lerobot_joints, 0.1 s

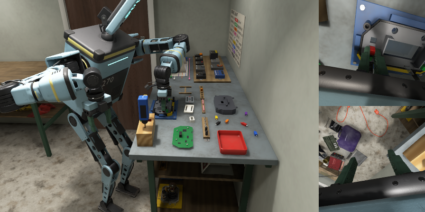R joints 126 84 -90 131 -83 96 -123, 352 -376 144, 1 0 -100, 17 99 0, 70. L joints 123 19 -107 110 -87 74 -67, 416 37 46, 0 0 -100, -41 91 0, 11. Torso joints 418. Base. Camera 1019 -985 650, -47 76 -44, 86 51 -4
{"right_j1.pos": 125.9, "right_j2.pos": 84.3, "right_j3.pos": -90.4, "right_j4.pos": 131.1, "right_j5.pos": -82.7, "right_j6.pos": 96.5, "right_j7.pos": -123.0, "right_grip.pos": 64, "left_j1.pos": 123.4, "left_j2.pos": 18.9, "left_j3.pos": -106.8, "left_j4.pos": 109.6, "left_j5.pos": -87.3, "left_j6.pos": 74.0, "left_j7.pos": -66.8, "left_grip.pos": 10, "t1.pos": 418.0, "forward.pos": 0.0, "left.pos": 0.0, "turn_left.pos": 0.0}

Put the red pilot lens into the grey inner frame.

{"right_j1.pos": 125.9, "right_j2.pos": 84.2, "right_j3.pos": -90.4, "right_j4.pos": 131.1, "right_j5.pos": -82.7, "right_j6.pos": 96.5, "right_j7.pos": -123.0, "right_grip.pos": 64, "left_j1.pos": 123.1, "left_j2.pos": 18.9, "left_j3.pos": -107.0, "left_j4.pos": 109.3, "left_j5.pos": -87.6, "left_j6.pos": 73.8, "left_j7.pos": -67.0, "left_grip.pos": 0, "t1.pos": 418.0, "forward.pos": -0.1, "left.pos": 0.0, "turn_left.pos": 0.0}
